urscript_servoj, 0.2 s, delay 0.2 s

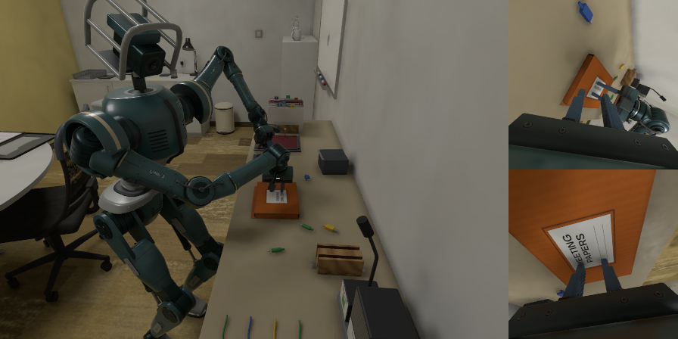R joints 56 -20 -61 56 -121 85 131, 406 231 821, -17 39 -91, -93 -37 1, 30. L joints 16 118 -59 130 22 16 -38, 338 349 895, 58 -51 -64, 48 -42 77, 30. Torso joints 347. Base. Camera 762 -697 1435, -39 79 -47, 90 43 -2
servoj([0.9756, -0.3432, -1.0595, 0.9854, -2.1053, 1.4755, 2.2945]) # right
rq_move(186) # right
servoj([0.2754, 2.0631, -1.0307, 2.2603, 0.3771, 0.2838, -0.6546]) # left
rq_move(185) # left
set_torso([0.347])
set_base([0.000, 0.000, 0.0000])

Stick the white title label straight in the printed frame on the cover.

servoj([0.9869, -0.2673, -1.0614, 1.1432, -2.1186, 1.5165, 2.3476]) # right
rq_move(156) # right
servoj([0.2780, 2.0629, -1.0324, 2.2630, 0.3775, 0.2810, -0.6558]) # left
